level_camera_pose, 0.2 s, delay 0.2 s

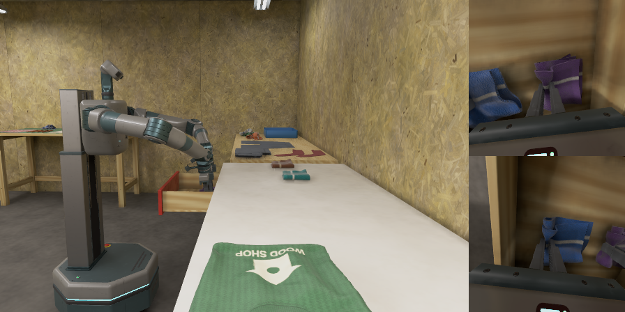R -138 521 1737, 9 98 16, 1 -17 99, 11. L -134 521 1930, 10 98 16, 1 -16 99, 14. Base. Camera 1206, 0 16 99, 100 0 0
R466630684509598516501483599011 L466630732510598516501484599014 B500500500

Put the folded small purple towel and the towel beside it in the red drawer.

R465631683509599515501485599029 L466630731509598515501485599029
